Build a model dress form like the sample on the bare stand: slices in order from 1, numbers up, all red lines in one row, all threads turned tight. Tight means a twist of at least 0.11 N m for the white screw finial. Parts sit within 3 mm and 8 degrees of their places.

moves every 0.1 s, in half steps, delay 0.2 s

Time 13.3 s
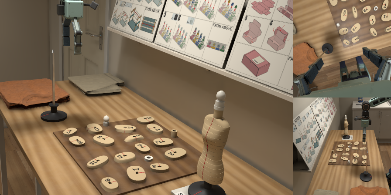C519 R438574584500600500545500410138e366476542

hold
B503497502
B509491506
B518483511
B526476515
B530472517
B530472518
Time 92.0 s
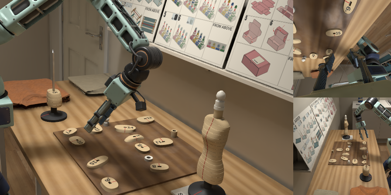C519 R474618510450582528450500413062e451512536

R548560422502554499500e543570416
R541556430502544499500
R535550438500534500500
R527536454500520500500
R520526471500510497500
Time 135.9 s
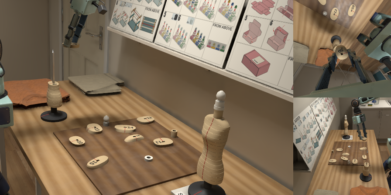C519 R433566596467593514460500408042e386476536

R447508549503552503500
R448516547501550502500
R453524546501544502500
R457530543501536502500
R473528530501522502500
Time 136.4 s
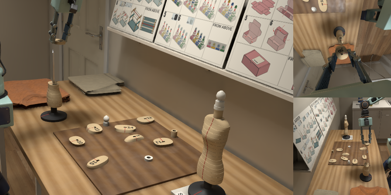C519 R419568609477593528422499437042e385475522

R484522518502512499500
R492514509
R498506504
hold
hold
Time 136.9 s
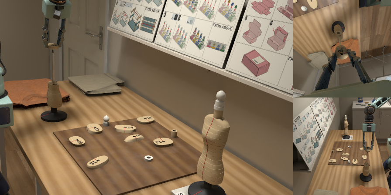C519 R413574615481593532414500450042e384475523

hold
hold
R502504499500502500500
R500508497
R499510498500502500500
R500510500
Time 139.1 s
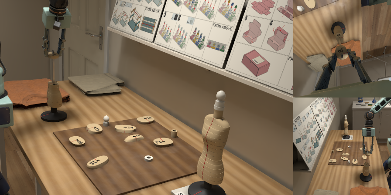C519 R413588615481593533413500451042e384475534

R500580500
R500566500
R500546497
R499532498
R500518500
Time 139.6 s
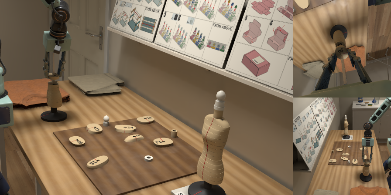C519 R413609615481593532413500451042e383479553

R500508500
hold
hold
R500500500500500500516
hold
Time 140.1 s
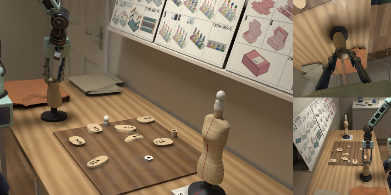C519 R413612615482593533413500451042e383480555

hold
hold
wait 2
R500496497
R503490495500496500500
R513478481501482502500
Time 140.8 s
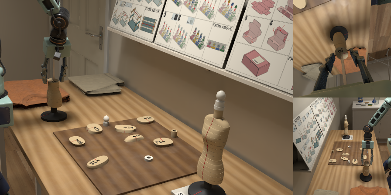C519 R413612615482593533413500451058e383480554

R525468464501468502500
R537470447501454502500
R543480436501444502510
R545494432500440503500
R548508430498438501517
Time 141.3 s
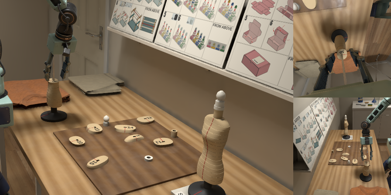C519 R419605606472592527430500429059e388479552

R548520430499438498500
R547530431499438498510e538528549
R546540429499438498500
R546548429499440498500
R547554431499440498500
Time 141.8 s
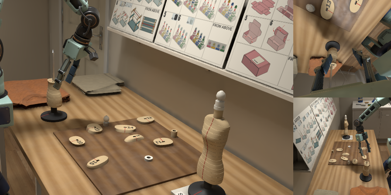C519 R432610587462592508481500402084e399486563

R545558432500440497500
R544564433500444497500
R544566433500446497500
R538560443499454498500
R532552453499464498500
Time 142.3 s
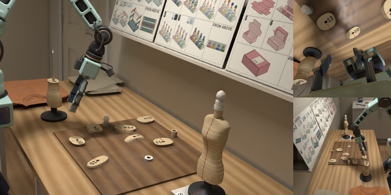C519 R444626568464592487536501407084e413496571

R523540465500476497500e521524516
R515528475500484497500e513516513
R509516485
R505508493
R502502499
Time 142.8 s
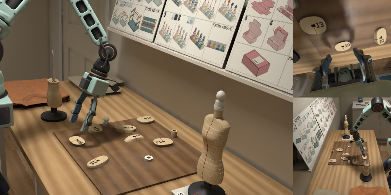C519 R450637557469592478559501419084e420502575

hold
hold
hold
R496506498
R493514495
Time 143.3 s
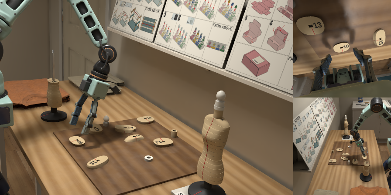C519 R451638556469592478559500419084e420502575

R493532495499498498500
R496546495
R497546497
R500534500
R500520500
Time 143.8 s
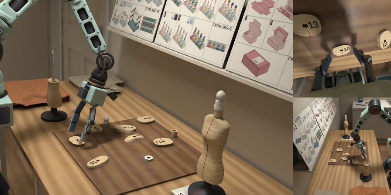C519 R449647555470592477560500420084e424507577

R498510501
hold
hold
R500500500500500500481
hold
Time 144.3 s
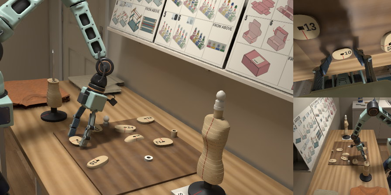C519 R449650556470593477560500420084e426509578

hold
hold
hold
hold
hold
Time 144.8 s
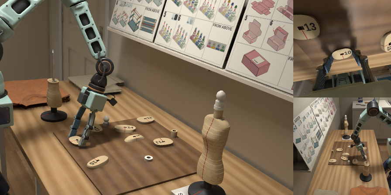C519 R449650556470593477560499420070e426509578

hold
R500492500
R500478500
R497450505503500500500
R492422512501500502500
R486400524
R481390534498498501500e422438468
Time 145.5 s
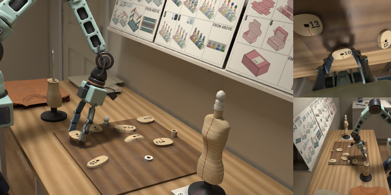C519 R449639557470593478559500420070e420501574

R476386540e420440462
R471386547500498500500e427446451
R468390552e434452448
R466394556500498500500e445462449
R464396563e452470451
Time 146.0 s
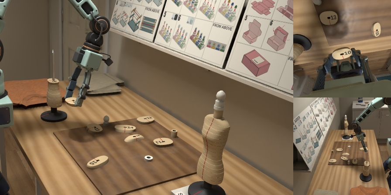C519 R442609568472594478561500421070e399485562

R462400567500500500500e463478458
R459404573e469484466
R455412575501502502500e477490478
R450420585501506502500e481494492
R447430590501508502500e484500508
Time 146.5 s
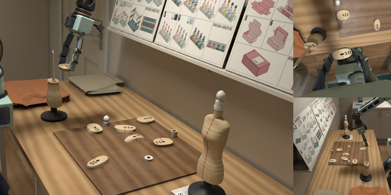C519 R432582587474594479561499421070e389479551

R442450594500512503500
R441470592497514505500
R451496576497512505500
R463514556499508506500
R475522536501506504500
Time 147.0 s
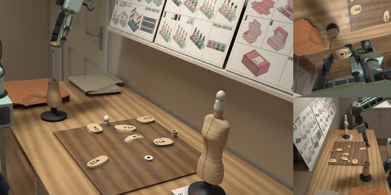C519 R418571611470593480553499415070e386481558

R483520524
R490514513
R497506505
hold
hold
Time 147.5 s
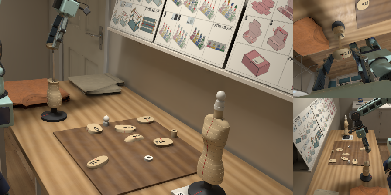C519 R413575617468593481550500414070e385483562

R500502500
R500506500498500501500
R498510501
R498510501
R500510500
R500510500
